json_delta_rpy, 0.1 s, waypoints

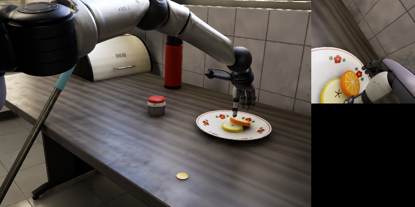R 464 -622 811, -1 1 -100, 79 -61 -2, 72, tips 12 -3 104, 18 82 105, 3 82 106, -10 82 102. Camera -427 -320 1156, 94 -4 -34, -4 -100 1

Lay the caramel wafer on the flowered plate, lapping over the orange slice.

{"arm": {"position": {"x": -12.0, "y": 9.4, "z": 5.9}, "rotation": {"roll": -0.8, "pitch": -0.7, "yaw": 0.0}, "thumb": {"thumb_x": 0.0, "thumb_y": -0.7, "thumb_z": 0.0}, "index": {"index_x": -0.1, "index_y": 0.1, "index_z": 0.0}, "middle": {"middle_x": 0.1, "middle_y": 0.2, "middle_z": 0.0}, "ring": {"ring_x": 0.0, "ring_y": 0.2, "ring_z": 0.0}}}
